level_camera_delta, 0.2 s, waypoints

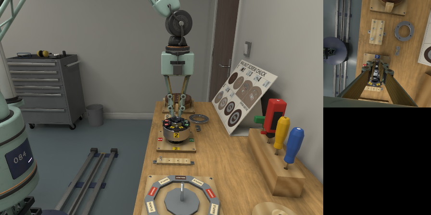R 60 330 764, 0 100 0, 100 0 -5, 14. Camera 432, 0 38 93, 100 0 0

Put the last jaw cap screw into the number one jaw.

R500495500
